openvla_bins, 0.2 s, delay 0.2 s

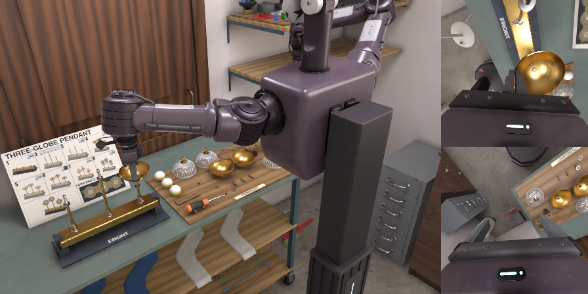R 342 -239 1548, 11 88 46, -99 15 -6, 110. L -302 101 1275, 5 87 49, -23 -47 85, 3. Base. Camera 933, -4 -87 -49

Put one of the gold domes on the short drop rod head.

128 128 128 128 128 128 255 128 129 128 128 128 128 0 128 128 128
